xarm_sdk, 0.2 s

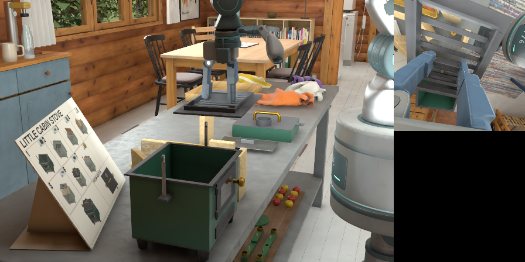R 466 31 302, -4 -3 -100, -95 31 3, 49. Base. Camera 479 1291 590, 5 -96 -29, -100 -5 0
arm.set_servo_cartesian([465.7, 31.1, 301.7, 178.3, -2.5, -108.0])
arm.set_gripper_position(467)
base.move(0.0, 0.0, 0.0)

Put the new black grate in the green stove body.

arm.set_servo_cartesian([491.2, 96.5, 305.2, 178.3, -2.6, -107.5])
arm.set_gripper_position(374)
base.move(0.1, 0.0, 0.0)
